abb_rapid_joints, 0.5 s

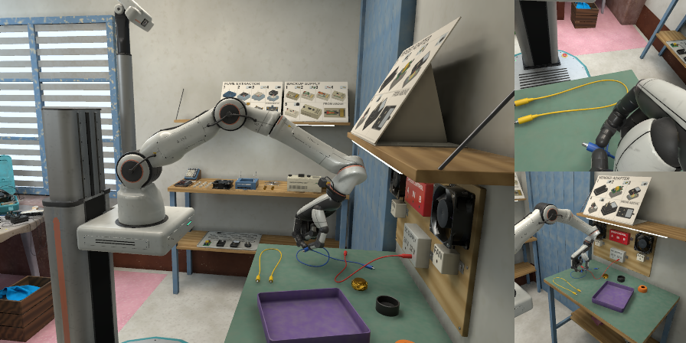R joints -4 53 67 -139 -106 84, 620 23 847, -4 -36 -93, -73 65 -22, 0, tips 24 53 155, 26 78 158, 9 64 89, -15 61 79, -31 60 72. Torso joints 517. Base. Camera 610 -1060 1297, -14 97 -18, 99 15 1
MoveAbsJ [-3.5,53.4,66.7,-138.5,-106.5,84.3], vmax, fine, tool0;
g_MoveTo 0.0;
Set_thumb [23.6,53.2,155.2];
Set_index [25.9,78.1,157.8];
Set_middle [9.4,63.7,88.8];
Set_ring [-14.7,61.0,79.4];
Set_little [-31.2,59.7,72.0];
Set_torso [516.9];
Set_base [0.0,0.0,0.0];

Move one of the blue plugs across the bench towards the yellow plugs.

MoveAbsJ [-9.6,60.1,60.3,-151.3,-113.3,70.8], vmax, fine, tool0;
Set_thumb [28.3,76.1,142.1];
Set_index [30.9,56.1,142.6];
Set_middle [9.4,63.8,88.7];
Set_ring [-15.1,61.2,79.1];
Set_little [-30.4,59.8,71.8];
Set_base [0.2,0.0,0.0];
